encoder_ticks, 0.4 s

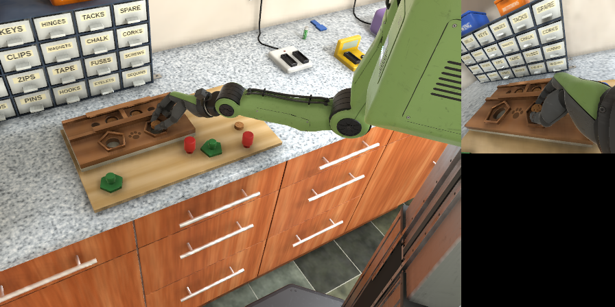R joints 3 5 82 -27 69, 588 -180 970, 58 50 -64, 66 -75 0, 9, tips 16 30 124, 15 64 125, 7 44 66, -10 42 59. Torso joints 927. Base. Camera 222 584 1722, 14 -69 -71, -96 -28 8
2085,2106,2985,1745,2833,9,16,30,124,15,64,125,7,44,66,-10,42,59,927,0,0,2048

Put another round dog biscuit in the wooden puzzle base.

2084,2107,2983,1747,2834,12,16,28,124,15,66,125,7,44,66,-10,42,58,927,0,0,2048
